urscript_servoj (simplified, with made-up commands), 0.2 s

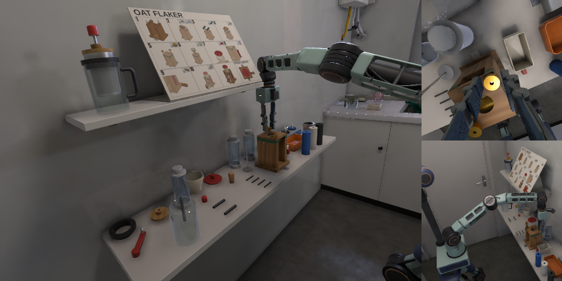R joints -17 66 -66 49 56 90 166, 683 -59 183, -1 0 -100, -20 -98 0, 34. Torso joints 356. Base. Camera 136 790 480, 71 -62 -33, -68 -73 -11
servoj([-0.3023, 1.1467, -1.1539, 0.8482, 0.9796, 1.5700, 2.8892])
rq_move(192)
set_torso([0.356])
set_base([0.000, 0.000, 0.0000])

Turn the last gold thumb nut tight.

servoj([-0.2984, 1.1430, -1.1413, 0.8450, 0.9685, 1.5662, 2.8104])
